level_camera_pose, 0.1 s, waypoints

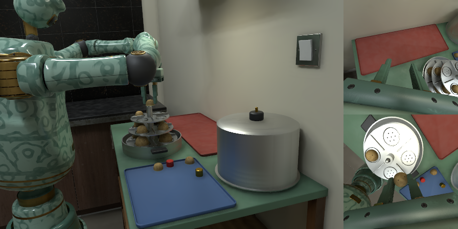R -96 187 998, 0 100 0, 98 0 -20, 31. L -72 132 1323, 62 77 -13, -22 1 -98, 44. Base. Camera 399, -2 24 97, 100 6 0
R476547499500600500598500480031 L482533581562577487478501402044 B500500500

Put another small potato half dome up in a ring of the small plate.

R479544516500600500598500478000 L482533581562577486477500403044
